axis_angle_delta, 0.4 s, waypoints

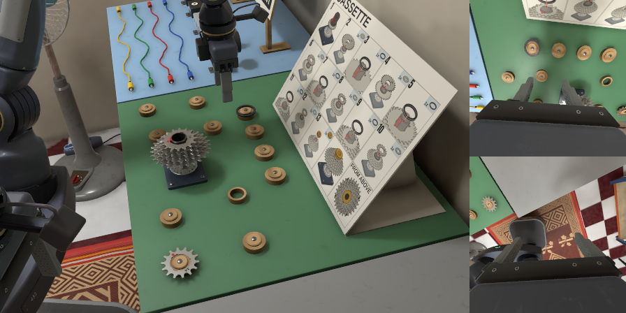R 373 -297 246, 0 0 -100, 0 -100 0, 110. L 483 323 117, -1 -1 -100, 34 -94 0, 58. Base. Camera 634 -540 665, -12 76 -64, 99 10 -7

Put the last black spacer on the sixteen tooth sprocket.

right position: 0.0 0.0 0.0
left position: 3.3 6.0 -5.3; rotation: 0.48 -0.87 0.13 0.4
base: 0.0 0.0 0.0
